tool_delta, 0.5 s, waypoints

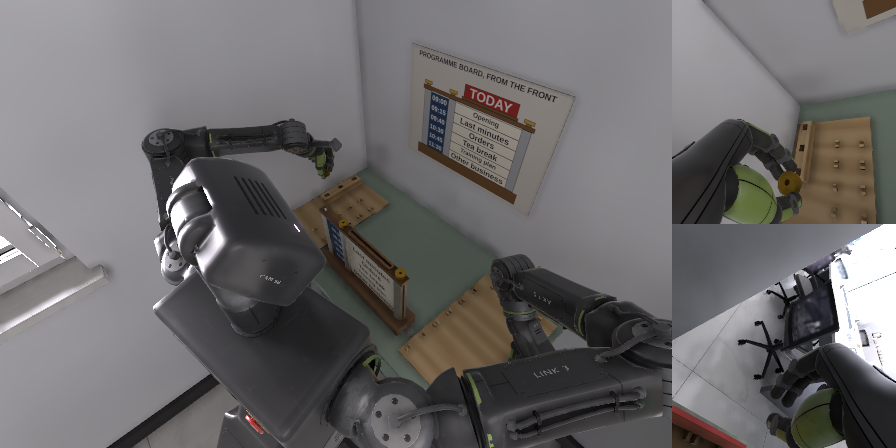R 290 800 271, -28 92 -27, 53 -8 -84, 13, tips 15 33 124, 24 61 125, 6 60 125, -10 40 66, -21 39 60. L -115 681 844, 1 100 1, -32 1 -95, 18, tips 15 -30 124, 24 -64 125, 6 -64 125, -10 -42 56, -22 -42 51. Base. Camera 939, -9 73 67, 99 12 0

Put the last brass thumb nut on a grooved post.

R500500500t500500500i500501500m500500500r500500500l500500500 L540623455499499469485t501487496i499506499m500507497r500500501l500500500 B500500500
